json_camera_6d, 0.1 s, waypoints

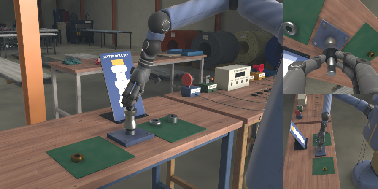R -46 38 1242, -33 89 32, -38 19 -90, 25, tips 0 -25 176, 15 23 178, -15 23 178. Base. Camera 508, 1 -97 -25
{"arm": {"position": [-0.046, 0.038, 1.242], "rotation": [0.865, 0.418, -0.277, -0.381, 0.190, -0.905], "gripper": 0.025, "thumb": [0.000, -0.025, 0.176], "index": [0.015, 0.023, 0.178], "middle": [-0.015, 0.023, 0.178]}, "base": [0.000, 0.000, 0.000]}

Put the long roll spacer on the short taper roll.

{"arm": {"position": [-0.046, 0.038, 1.242], "rotation": [0.847, 0.427, -0.316, -0.423, 0.183, -0.888], "gripper": 0.011, "thumb": [0.000, -0.024, 0.175], "index": [0.015, 0.022, 0.177], "middle": [-0.015, 0.023, 0.177]}, "base": [0.000, 0.000, 0.000]}
